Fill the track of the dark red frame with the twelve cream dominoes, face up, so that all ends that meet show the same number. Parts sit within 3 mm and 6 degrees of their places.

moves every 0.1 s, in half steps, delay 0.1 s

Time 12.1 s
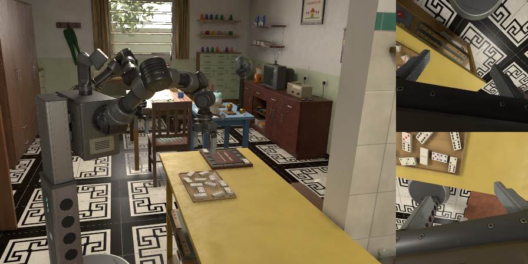C516 R508622604500600500561500421110e461537564 L427627693500600500439500579110e401539747

hold
R500494500 L500494500
R500482500e500482500 L500482500e500482500
R500464500e500464500 L500466500e500466500
R498450500e498452500 L498452500e498452500
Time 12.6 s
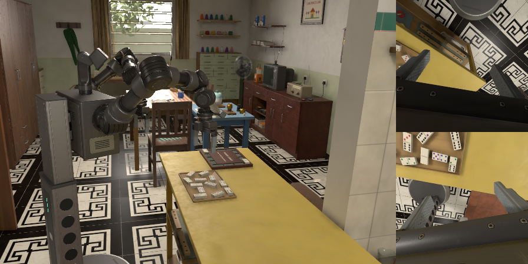C516 R508619604500600500561500421110e461536564 L427625693500600500439500579110e400538747

R498446500e496452502 L498446500e496452500
R498448500e498454502 L498448500e496452500
R500454500e500456500 L500454502e498456500
R500460500e502458500 L500460502e502458500
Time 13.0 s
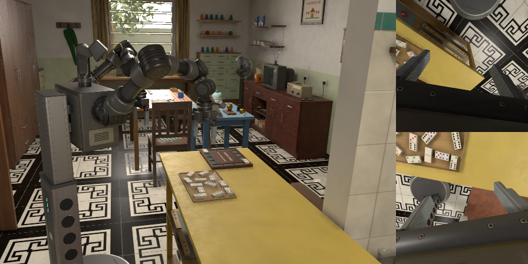C516 R507609604500600500561500421110e461526564 L426614693500600500439500579110e400528747

R500460500e502458500 L500458500e502458500
R500466500e504460498 L500464500e504462500
R498478500e506472497 L500478500e506472499
hold
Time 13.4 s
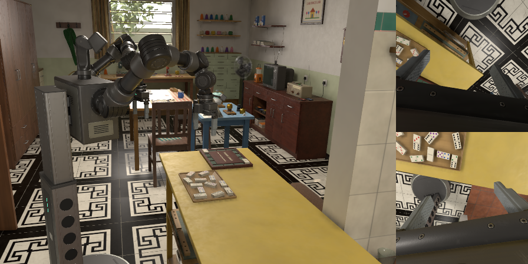C516 R508601604500600500561500421110e461518564 L427606693500600500439500579110e400519747

R500498502
hold
hold
L498498500
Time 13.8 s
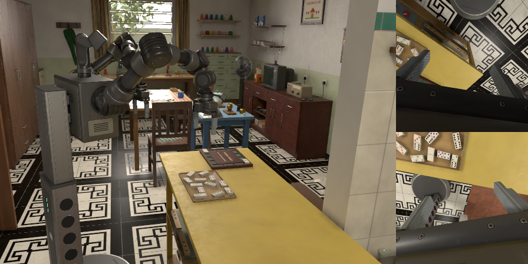C516 R508601604500600500561500421110e461516564 L427606693500600500439500579110e401518747

B500500498
B501500492
B503500482
B504500472
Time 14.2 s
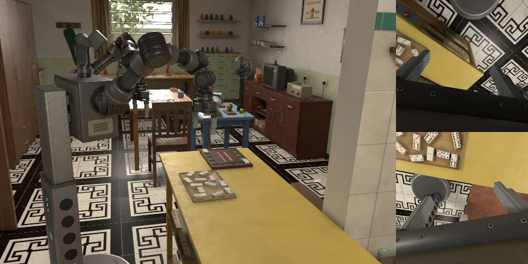C516 R507601602500600500560500420110e461516563 L427606692500600500440500580110e401518747

R502502496 B506500463
B507500454
R498500496 B508500446
L500500498 B509499438
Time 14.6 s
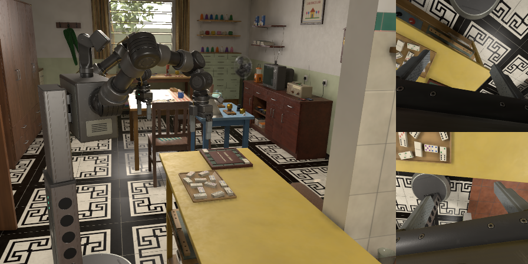C516 R502601587500600500550500414110e453516555 L433606685500600500450500586110e412518743

B510499432
B511499427
R500500498 B511499423
B512499418
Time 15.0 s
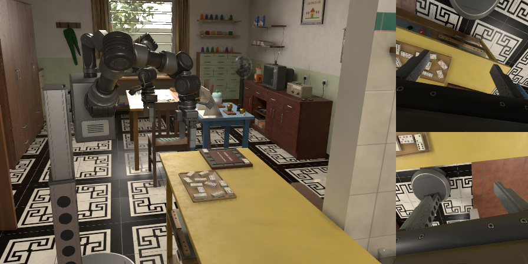C516 R488601561500600500532500405110e434516540 L440606671500600500468500595110e430518733

B512499416
B513499415
B513499414
B513499416
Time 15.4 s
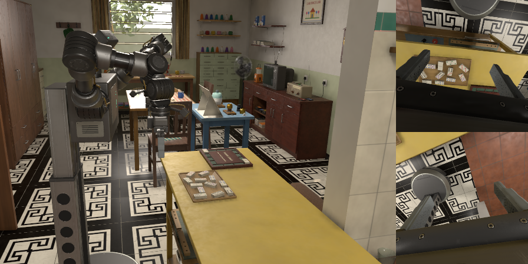C516 R465601534500600500508500400110e408516527 L445606653500600500492500600110e451518715

B512499417
B512499420
B511499424
B511499429
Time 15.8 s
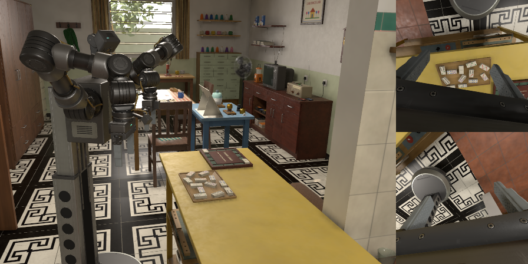C516 R437601515500600500485500401110e380516521 L446606634500600500515500599110e466518693

B510499435
B509499442
R502498502 B507499451
B506499459
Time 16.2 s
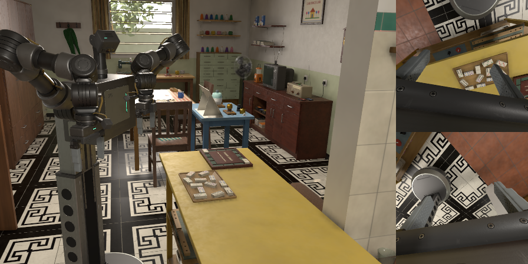C516 R413601504500600500467500406110e357516521 L444606620500600500533500594110e474518674

B504499468
B503499477
R502500504 B502500486
R504500504 L502500504
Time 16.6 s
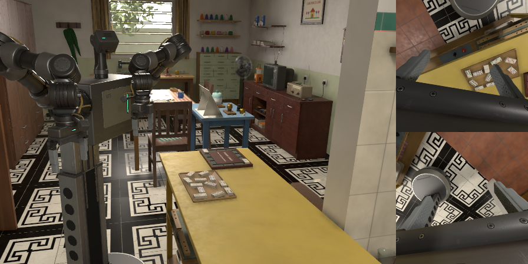C516 R401601501500600500459500409110e345516523 L441606614500600500541500591110e477518663

hold
hold
hold
L498498500
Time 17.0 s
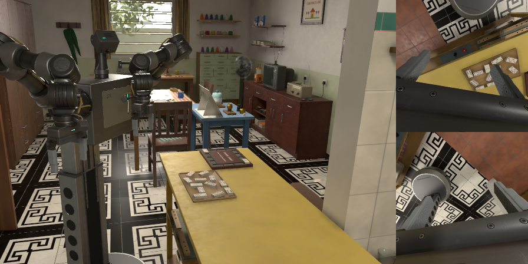C516 R401601501500600500458500409110e344516523 L442606614500600500542500591110e477518663

hold
hold
hold
L513510509500496500460
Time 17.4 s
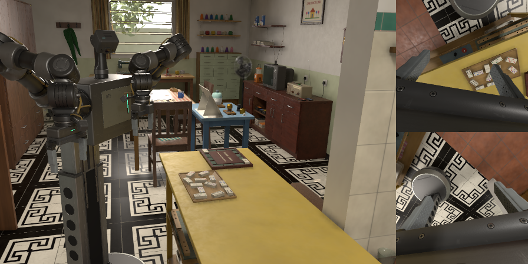C516 R401601501500600500458500409110e344516523 L441606614500600500542500591110e477517663

L530522515500492500460
L553542526500486500460
L572556532500480500460
L585568539500478500460
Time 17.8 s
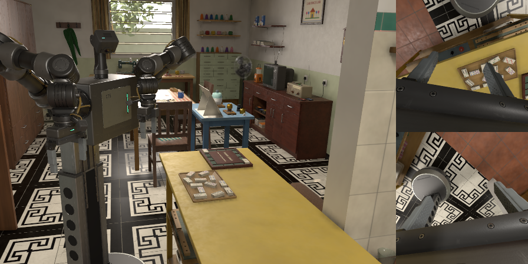C516 R401601501500600500458500409110e344516523 L449612618500600500535500594076e482521665

L587572541500476500466
L587578543500476500500
L585580543500476500500
L587588543500476498500
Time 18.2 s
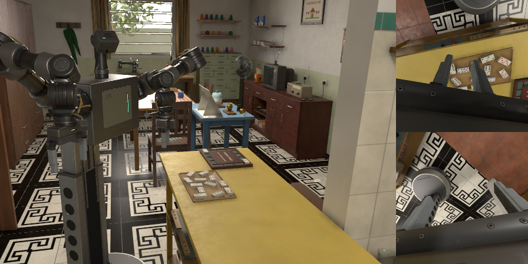C516 R401601501500600500458500409110e344516523 L467627626499600500519500598034e495532673

L589594541500476498500
L589604541500476498500
L589610541500476500500e541582544
L585618541500478500500e535586542
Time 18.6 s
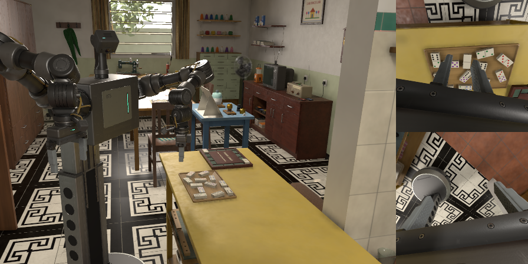C516 R401601501500600500458500409110e344516523 L485647634500600500502500600034e506547682

L579616538498478498500e526586535
L562598530498482498500
L542566520500488498500
L521534508
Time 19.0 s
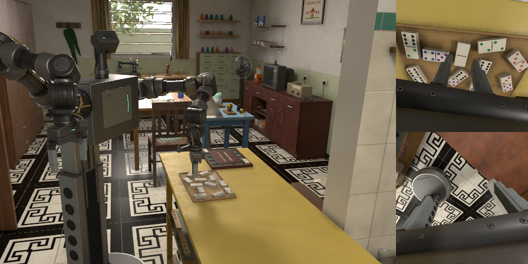C516 R402601501500600500458500409110e344516523 L499669641499600500487500599034e512564690

hold
L500500498
hold
L500502500
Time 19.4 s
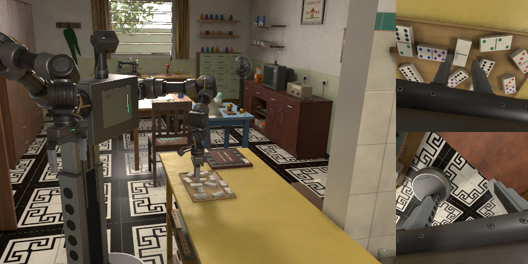C516 R401601501500600500458500409110e344516523 L501672641500600500486500599034e512568690

L500522498
L498542496
L498544498
L500530500
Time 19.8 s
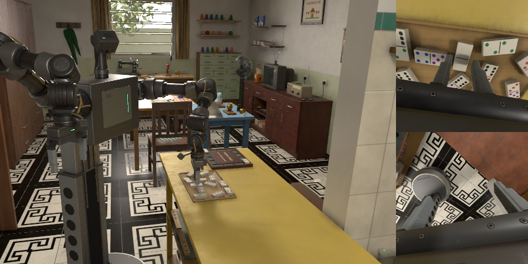C516 R401601501500600500458500409110e344516523 L501678641500600500486500599034e512571689

L500516500498500500500
L500508500
L500504500
hold
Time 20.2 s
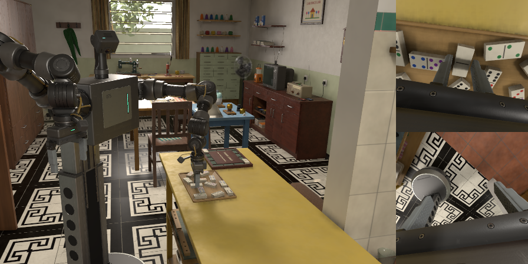C516 R401601501500600500458500409110e344516523 L501681641500600500486500599034e512575689

hold
L500500500500498500466
hold
L500498502500500500500
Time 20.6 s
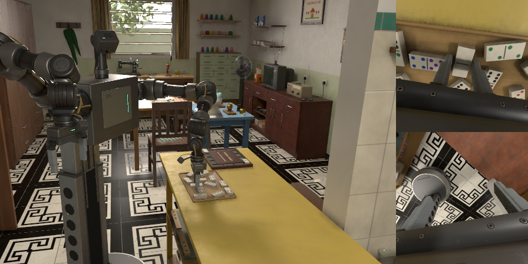C516 R401601501500600500458500409110e344516523 L501681641500600500486500599028e512575689

hold
hold
hold
L500480500
L500462502500498500500
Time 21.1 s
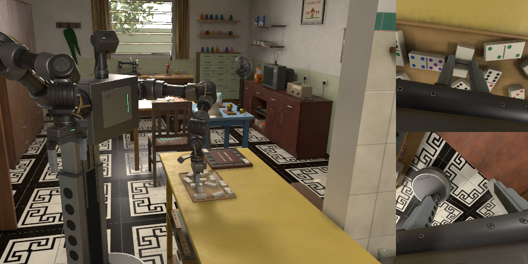C516 R401601501500600500458500409110e344516523 L501681641500600500486500599026e512575689

L509452511500486500500
L519456526500470500500
L537460546500444500500
L549470563500424500500
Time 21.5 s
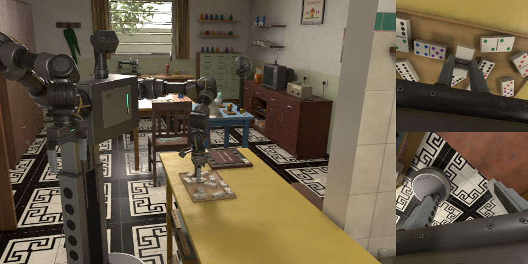C516 R401601501500600500458500409110e344516523 L503673643500600500476500597026e513569693

L558484572500412500500
L561494576500408500500
L561500576500408502500
L561500578500406500500e498504577
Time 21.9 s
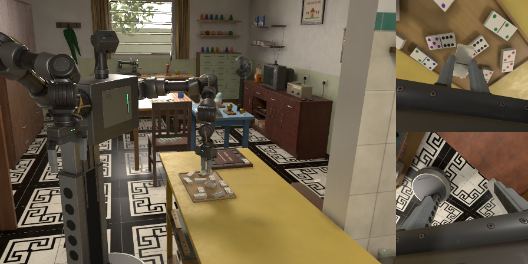C516 R401601501500600500458500409110e344516523 L514669657500600500426500568026e515568710

L561500578500406500500
L561500576500406500500
L561500576500406500500
L561500576502406500500
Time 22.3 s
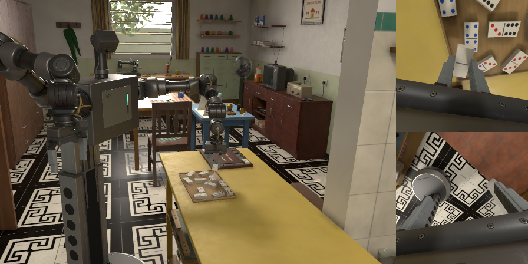C516 R401601501500600500458500409110e344516523 L527669673500600499400500507026e514570725

L563500578502406500500
L561500576500406500500
L561500576500406498500
L561500578500406500500e492506533
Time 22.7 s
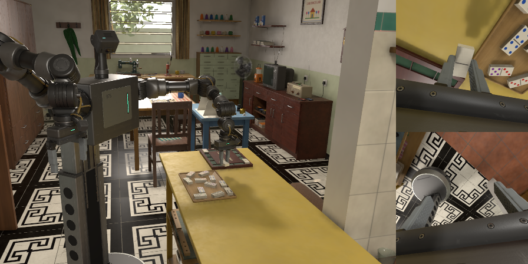C516 R401601501500600500458500409110e344516523 L539669688500600500418499443026e512573736

L563500578500406500500
L562500574500408500500
L558510572502410500500
L554518569502416500500
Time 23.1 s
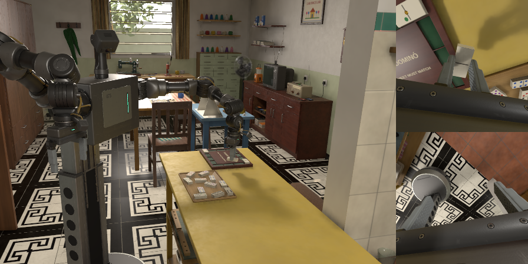C516 R401601501500600500458500409110e344516523 L552669704499600499471499404026e511575741

L542522556502432500500
L530520537500454498500
L516512516502478498500
L505504506
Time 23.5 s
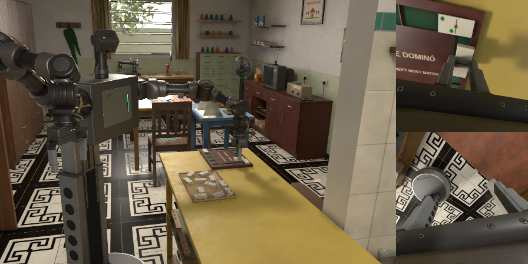C516 R401601501500600500458500409110e344516523 L561673715500600499519499402026e511580740

L500498500500500500500
hold
L500500500
L500502500
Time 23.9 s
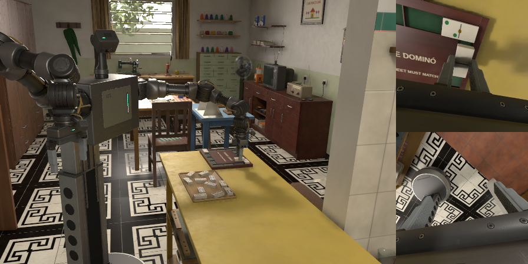C516 R401601501500600500458500409110e344516523 L562673716500600500523500403026e511580740

L500514498
L498524496500498500500
L498526498
L500522498
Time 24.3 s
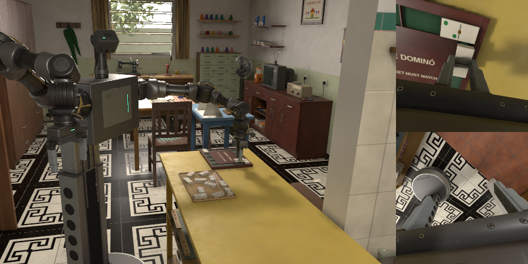C516 R401601501500600500458500409110e344516523 L562676716500600500523500403026e511582739

L500514500
L500510500
L500506500
hold
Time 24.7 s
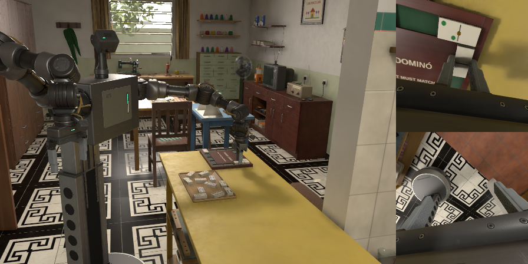C516 R401601501500600500458500409110e344516523 L562679716500600500523500403026e511584738

hold
L500502500500500500512
hold
hold
hold
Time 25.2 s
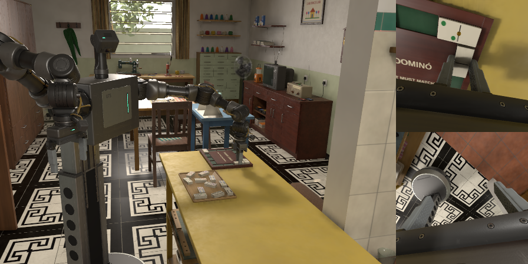C516 R401601501500600500458500409110e344516523 L562680716500600500523500403035e511584738

L500496500
L500478500
L498460498
L494454481500490500500
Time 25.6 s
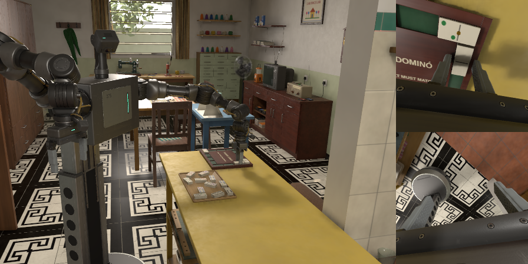C516 R401601501500600500458500409110e344516523 L562677715500600500523500403038e511583739

L489456457500478500500
L481468422500462500500e509482475
L474480392500446500500e515484454
L468492373500436502500e515486432
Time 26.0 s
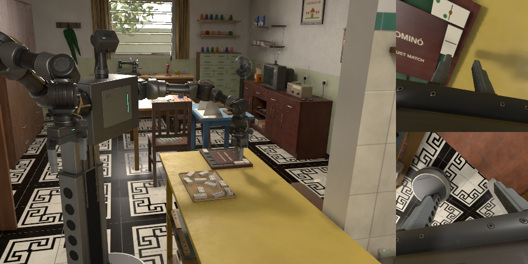C516 R401601501500600500458500409110e344516523 L559669704501600500542499409038e512579738

L466496369500434502500e514492422
L465498367500432500500e513494414
L466500371500432500500e512498408
L468500369500432500500e505498399
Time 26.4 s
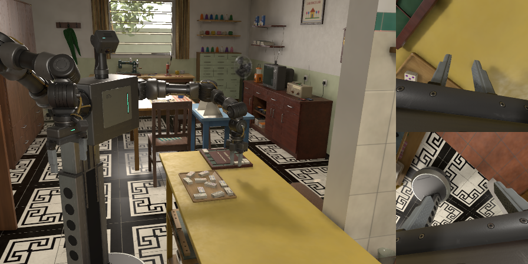C516 R401601501500600500458500409110e344516523 L552668678500600500578500438038e515577723

Re500502500 L466502371500432500500e499504396
L465500367500432500500e492502388
L468500369498432500500e488504387
L466514373498434500500e479512384
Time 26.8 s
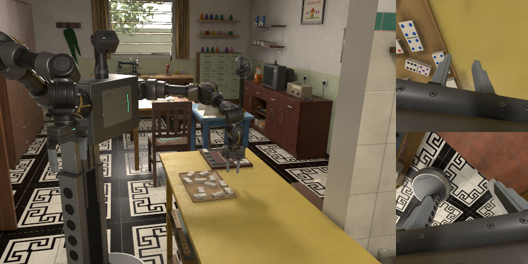C516 R401601501500600500459500409110e344516523 L545669651500600500598500481038e515577701

L469522383500440500500e469522383
L476524408500452500500
L485522437500466500500
L493512469498482500500
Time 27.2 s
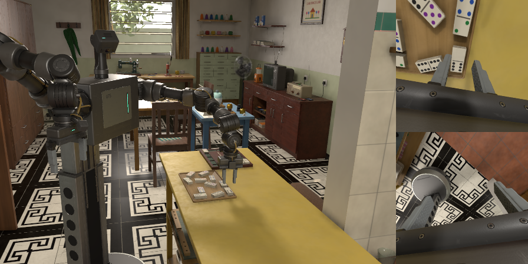C516 R401601501500600500458500409110e344516523 L539673629500600500598500520038e509581678

hold
hold
hold
hold
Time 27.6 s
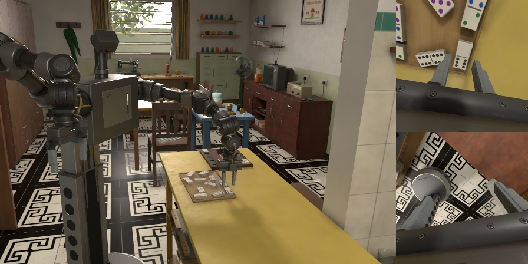C516 R401601501500600500458500409110e344516523 L538674627500600500597500524038e507583674

L502516500
L502532500
L500536500
L502526500
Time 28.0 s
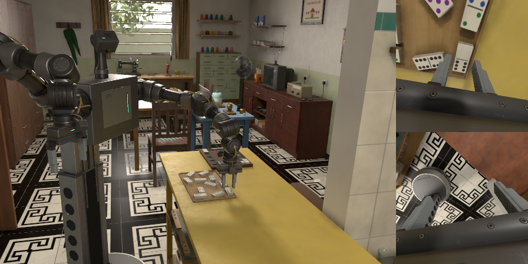C516 R401601501500600500458500409110e344516523 L539678627500600500597500524038e506585673

L500516500
L500508500
hold
L500502500
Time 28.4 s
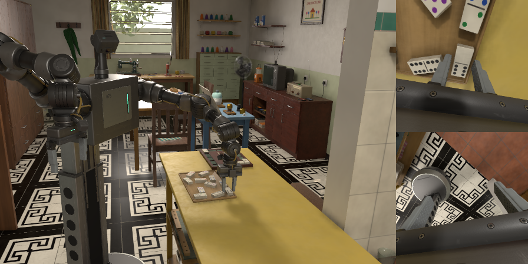C516 R401601501500600500458500409110e344516523 L539681627500600500597500524038e505588672

L500500500500502500462
hold
hold
hold
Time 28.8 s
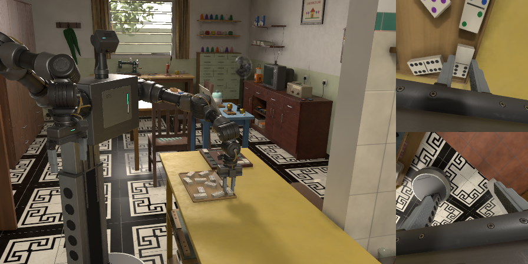C516 R401601501500600500458500409110e344516523 L539681627500600500597500523026e505588672

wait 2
L500480500
L500462504
L502452520500510500500
L503456542500522500500
